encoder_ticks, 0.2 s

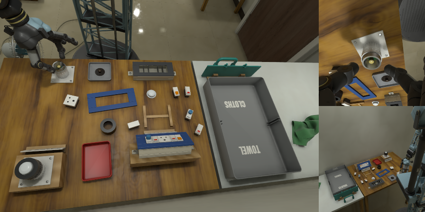R joints 21 37 12 138 52 14 122, 480 7 89, 2 30 -95, -100 9 0, 53, tips 0 -40 176, 30 110 169, 0 37 178, -30 109 169. Torso joints 587. Camera 894 406 719, -46 6 -89, -18 97 16
2289,2463,2180,3616,2642,2204,3437,53,0,-40,176,30,110,169,0,37,178,-30,109,169,587

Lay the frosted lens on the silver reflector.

2219,2431,2147,3616,2577,2230,3494,56,0,-41,176,30,119,162,0,39,178,-30,123,159,587
